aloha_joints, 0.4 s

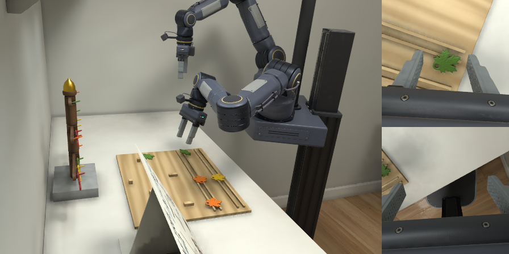R joints -30 37 4 89 -21 67 44, 446 3 286, 0 0 -100, 0 -100 0, 110. L joints 61 83 75 130 60 -97 108, 393 239 85, 26 18 -95, 64 -77 3, 58. Torso joints 574. Base. Camera 252 1440 591, 9 -93 -36, -99 -12 6
[1.061, 1.447, 1.305, 2.266, 1.052, -1.686, 1.887, 0.52, -0.524, 0.653, 0.073, 1.549, -0.366, 1.167, 0.771, 1.00, 0.574, 0.000, 0.000, 0.000]

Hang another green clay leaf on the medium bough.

[1.088, 1.512, 1.257, 2.283, 0.982, -1.654, 1.946, 0.52, -0.524, 0.652, 0.074, 1.548, -0.365, 1.168, 0.770, 1.00, 0.574, 0.000, 0.000, 0.000]
